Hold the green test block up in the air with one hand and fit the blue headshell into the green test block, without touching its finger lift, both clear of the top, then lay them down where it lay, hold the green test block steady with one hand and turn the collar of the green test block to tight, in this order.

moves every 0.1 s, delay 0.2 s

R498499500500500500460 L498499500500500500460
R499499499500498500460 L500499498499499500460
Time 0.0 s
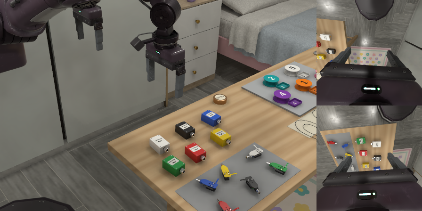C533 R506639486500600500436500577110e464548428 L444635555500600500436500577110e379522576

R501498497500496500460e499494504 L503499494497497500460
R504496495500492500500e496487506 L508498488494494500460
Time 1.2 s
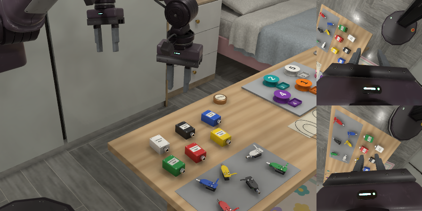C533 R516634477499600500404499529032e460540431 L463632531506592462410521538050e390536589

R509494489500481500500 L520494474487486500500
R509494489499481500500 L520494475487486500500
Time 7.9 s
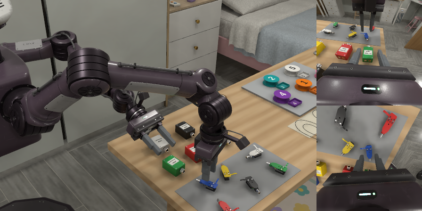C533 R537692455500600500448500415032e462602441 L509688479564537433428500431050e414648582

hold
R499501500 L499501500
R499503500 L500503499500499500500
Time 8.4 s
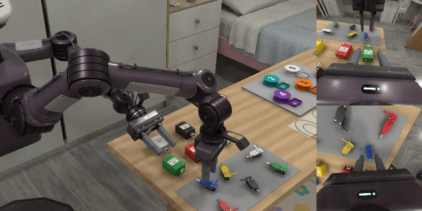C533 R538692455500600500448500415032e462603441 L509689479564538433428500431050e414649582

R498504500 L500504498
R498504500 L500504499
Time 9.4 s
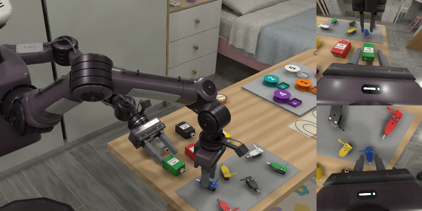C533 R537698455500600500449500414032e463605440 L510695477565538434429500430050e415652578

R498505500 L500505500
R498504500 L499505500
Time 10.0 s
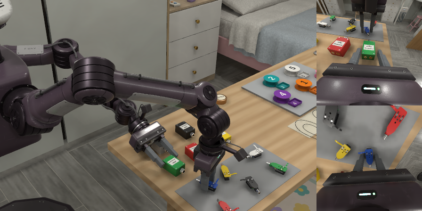C533 R537702455500600500449500414032e464607439 L511698477565538434429500430050e415654577

hold
R499498500500499500468 L498499500500499500460
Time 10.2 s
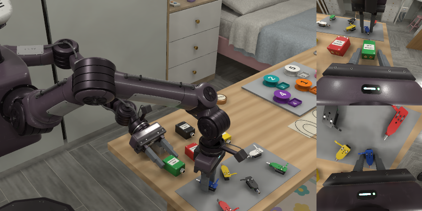C533 R537702455500600500449500414032e465607439 L511699477565538434429500430050e415655577

L498499501500499500460
L499499501500500500460
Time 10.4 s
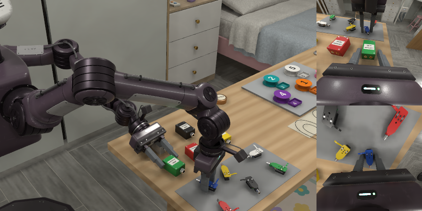C533 R537702455500600500449500414032e465607439 L511699477565538434429500430050e415655577

R498499500
hold
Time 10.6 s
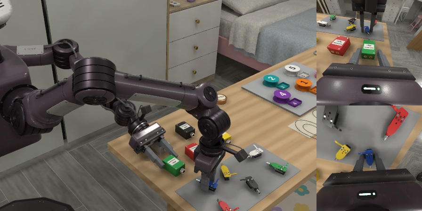C533 R538702455500600500449500414032e465607439 L511699477565538435429500429050e415655577

L498499500500500499460
hold
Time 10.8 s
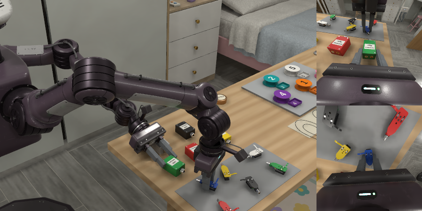C533 R537702455500600500449500414019e465607439 L511699477565538434429500429040e415655577

L499499500500500500500
hold
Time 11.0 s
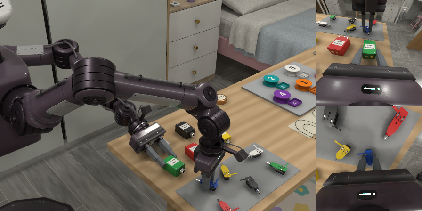C533 R537702455500600500449500414019e465607439 L511699477565537434429500429039e415655577

hold
hold
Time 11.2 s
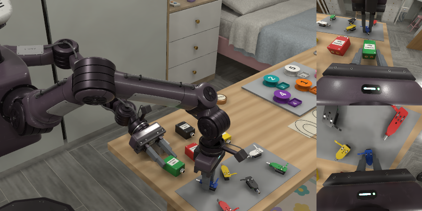C533 R537702455500600500449500414019e465607439 L511699477565538434429500429039e415655577

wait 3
R498498500
R497498500
hold
hold
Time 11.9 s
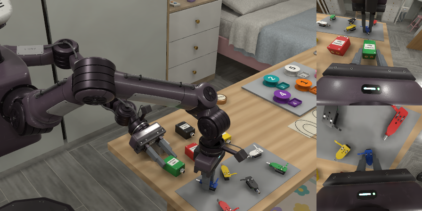C533 R537702455500600500449500414019e465607439 L511699477565538434429500429039e415655577

hold
R499492501 L498492500
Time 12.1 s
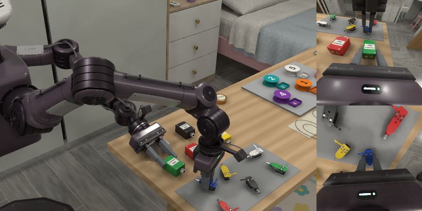C533 R537702455500600500449500414019e464607439 L511699477565538434429500429039e415655577

R498485501 L498484500
R496476502499502500500 L498476502
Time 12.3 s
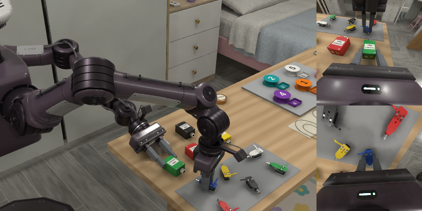C533 R537702455500600500449500414019e464607439 L511699477565538434429500429039e415655577

R492471504499505500500 L496472503
R486472509500510500500 L493473507
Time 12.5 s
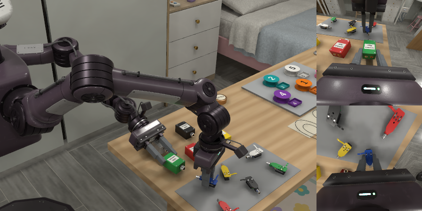C533 R537698455500600500449500414019e463605440 L511695477565538434429500429039e415653578

R480478512500514500500e489497492 L490479509
R479482513500514500500 L491484509
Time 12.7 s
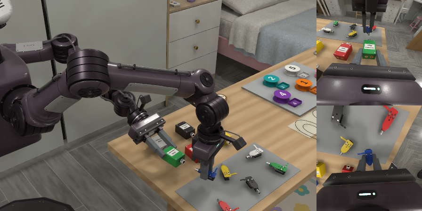C533 R535692457500600500445500417019e461603441 L510689478565538434429500429039e415650579

R480486512500512500500 L493487507
R484492511500508500500 L495492504
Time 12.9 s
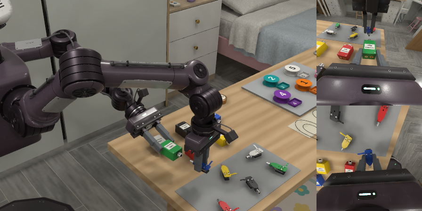C533 R531687459500600500436500423019e458601438 L508685480565538434429500429039e414647582

R488496509 L497497502
R492499506
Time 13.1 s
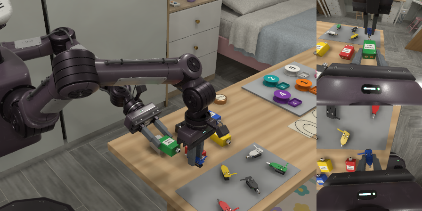C533 R527685462500600500430500429019e456601436 L507682482565538434429500429039e413646584

R495499504
R497499502
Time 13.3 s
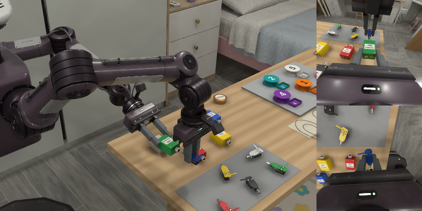C533 R525684464500600500429500430019e454601435 L507682482565538434429500429039e412645585

hold
hold
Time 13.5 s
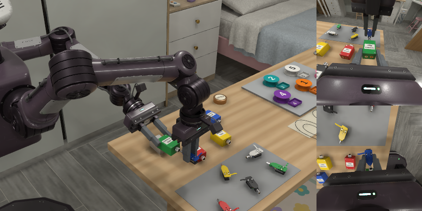C533 R524685464500600500429500430019e454600435 L507682482565538434429500429039e412645585

R498500500
R497500500501500500500
R496500501
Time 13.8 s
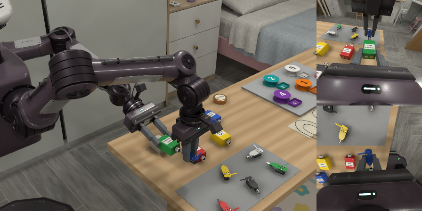C533 R524685464500600500429500430019e454600435 L507682482565538434429500429039e412645585

R496499501
R496499502
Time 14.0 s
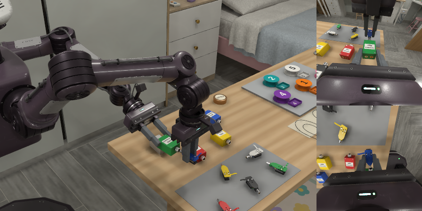C533 R524685465500600501429500430019e454601435 L507682482565538434429500429039e412645585

R497499502
R496499503
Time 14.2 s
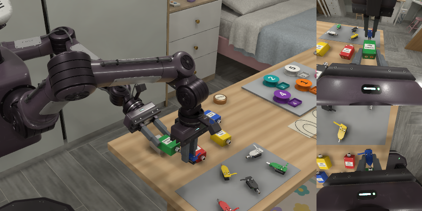C533 R523685465500600501429500430019e454601434 L507682482565538434429500429039e412645585

R496499503501500501500
R495499503
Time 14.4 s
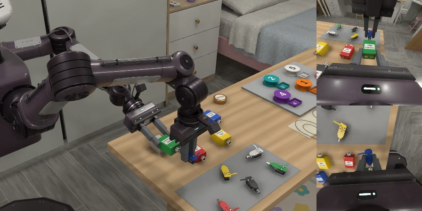C533 R523685465500600501429500430019e454601434 L507682482565538434429500429039e412645585

R496499503
hold
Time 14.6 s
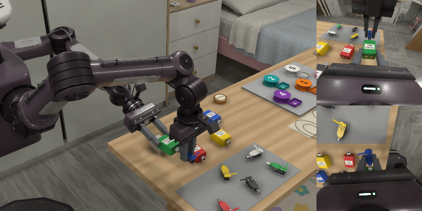C533 R522685466499600501429500430019e454601434 L507682482565538434429500429039e412645585

hold
hold
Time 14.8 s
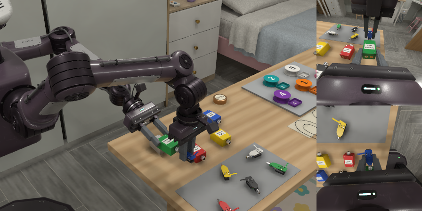C533 R522685466499600501429500430019e453601434 L507682482565538434429500429039e412645585

R496499502
R495499503501500501500
R494500505502499502500
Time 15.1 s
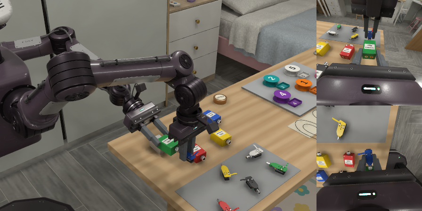C533 R522685466499600501429500430019e454601434 L507682482565538434429500429039e412645585

R494500505503499503500
R494499505
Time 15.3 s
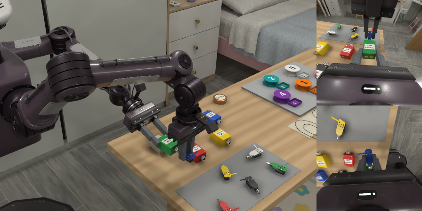C533 R521685467499600502429500430019e453601434 L506682482565538434429500429039e412645585

R494499504500500500500
R494498505499500499500
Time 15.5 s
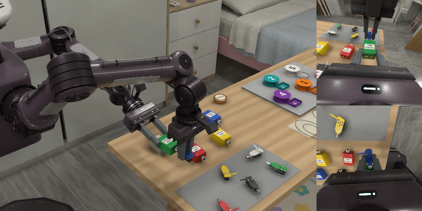C533 R521685468497600503429500429019e454601433 L506682482565538434429500429039e412645585

R494498505499500499500
hold
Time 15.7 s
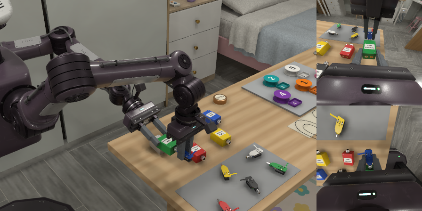C533 R520685468498600502429500430019e453601433 L506682482565539434429500430039e412645585

R495500503502499502500
R497499501502499502500
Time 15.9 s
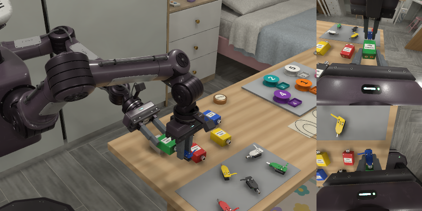C533 R520685468500600501429500430019e453601433 L506682483565538434429500430039e412645586

R499499499500500500500
R500498499499500499500
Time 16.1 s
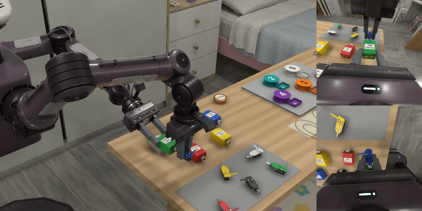C533 R520685468499600502429500430019e453601433 L506682483565538434429500430039e412645586

R500499499
hold
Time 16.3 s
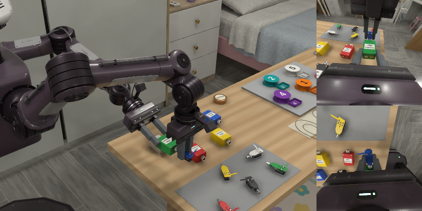C533 R521685468499600501429500430019e453601433 L506682482565538434429500430039e412645585

hold
hold
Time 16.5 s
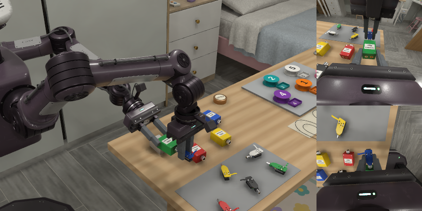C533 R521685467499600501429500430019e453601434 L507682482565538434429500429039e412645585

R498499500500500500510
hold
hold
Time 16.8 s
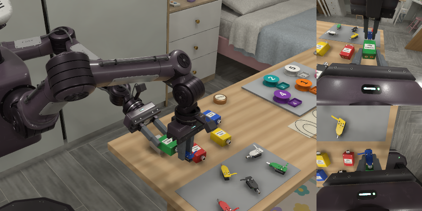C533 R521685467499600501429500430019e453601434 L507682482565538435429500429039e412645585

hold
hold
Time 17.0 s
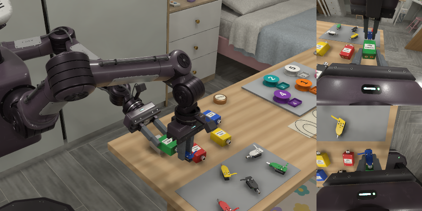C533 R521685467499600501429500430025e453601434 L507682482565538434429500429039e412645585

R500498499500500499500 L499502499
R501498498501500498500 L500506498
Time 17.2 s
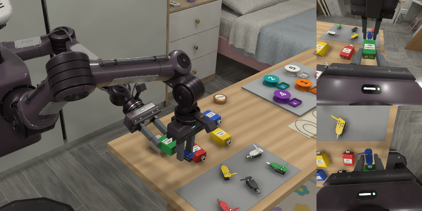C533 R521685467499600501429500430029e453601434 L507682482565538434429500429039e412645585

R500500496503499496500 L502510496
R500501495506498493500 L503511496
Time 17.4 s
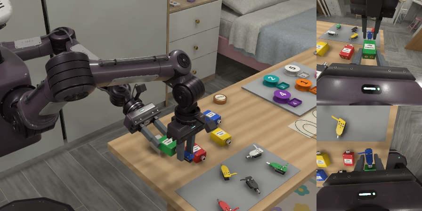C533 R521685467500600501429501430029e453601433 L507683481565538434429500429039e412646584

R499503496508497490500 L502510495500501499500
R498505497510497488492 L502509495
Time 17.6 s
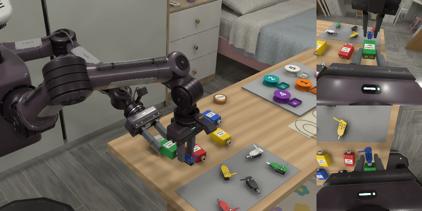C533 R521685466504600504430505429029e452602431 L508686480565538434429500429039e413647583

R497507498511497487500 L502510495
R497509499511497487500 L502511496
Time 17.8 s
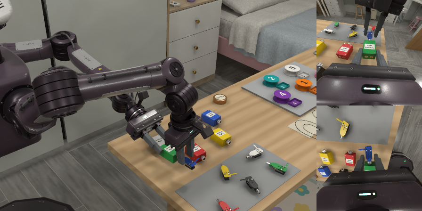C533 R522686465512599511432516428029e448606424 L509688479565538434428500430039e414649582

R496512500511496487500 L502512497
R496514500511496487500 L502513498
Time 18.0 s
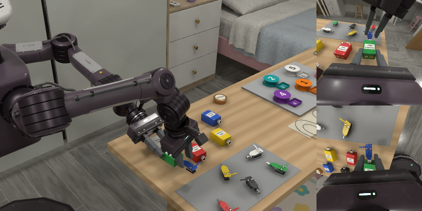C533 R521688465521596520436529429026e442611415 L509691478565538434428500430039e414650580

R496513500510497488500 L500513498
R495511500509498489500 L500510498
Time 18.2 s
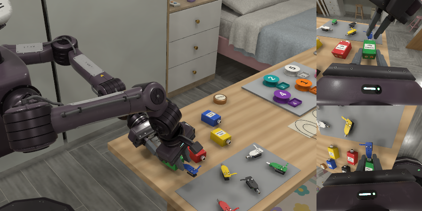C533 R521691465527592527440538429021e436616409 L510693478565538434429500430039e415652579

R495507501507498492500 L500507499
R496503501505499495500 L499504500500500500510
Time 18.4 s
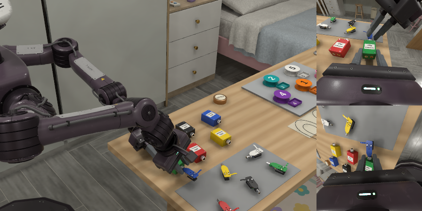C533 R520694465536586536447551432021e430620405 L511697477565538434429500430039e415654578

R498501501502499497500 L499501501500500500508
hold
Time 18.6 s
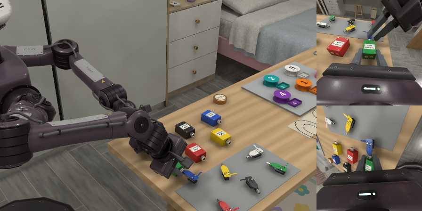C533 R519696465540582541451557434021e425622404 L511698477565538434429500430039e415655577

R499499500
hold
